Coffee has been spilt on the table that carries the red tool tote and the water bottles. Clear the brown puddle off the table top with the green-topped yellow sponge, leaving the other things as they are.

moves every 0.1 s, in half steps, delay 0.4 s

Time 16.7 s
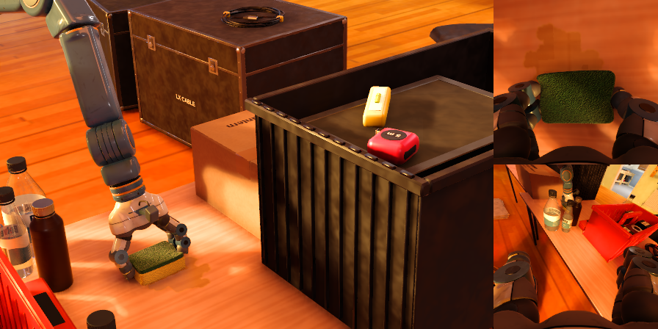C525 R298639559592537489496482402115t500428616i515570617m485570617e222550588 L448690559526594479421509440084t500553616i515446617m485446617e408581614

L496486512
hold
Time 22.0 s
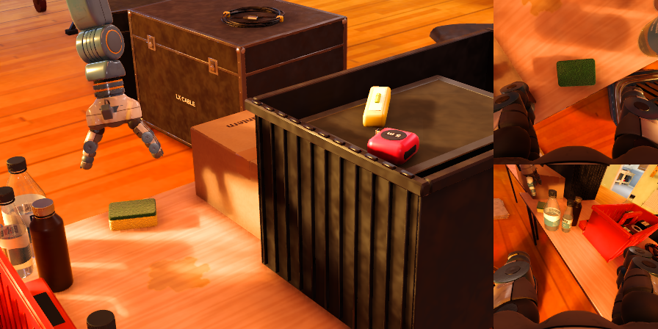C525 R298639559592537489496482402115t500428616i515570617m485570617e222550588 L431662610512595470401509488115t500571616i515430618m485430617e401539643

done
